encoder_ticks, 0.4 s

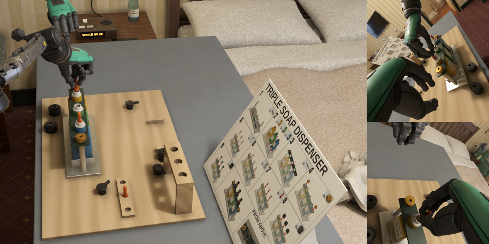R joints 134 25 -108 105 95 -40 36, 494 97 171, 3 11 -99, 64 76 11, 0, tips 15 39 124, 24 52 125, 6 56 125, -10 40 63, -21 39 57. L joints 122 83 -95 101 140 -73 -64, 472 281 202, 13 -27 -96, -16 94 -28, 20, tips 15 -29 125, 24 -64 125, 6 -64 126, -10 -40 66, -21 -39 59. Torso joints 171. Base. Camera 483 -1174 902, 20 80 -56, 98 -22 4
3576,2331,819,3245,3131,1590,2455,0,15,39,124,24,52,125,6,56,125,-10,40,63,-21,39,57,3435,2995,971,3200,3641,1212,1323,20,15,-29,125,24,-64,125,6,-64,126,-10,-40,66,-21,-39,59,171,0,0,2048

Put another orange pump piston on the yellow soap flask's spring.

3575,2332,812,3256,3111,1600,2471,0,15,40,124,24,52,125,6,55,124,-10,40,63,-21,39,57,3435,2995,971,3200,3641,1212,1323,20,15,-29,125,24,-64,125,6,-64,126,-10,-40,66,-22,-39,59,171,0,0,2048
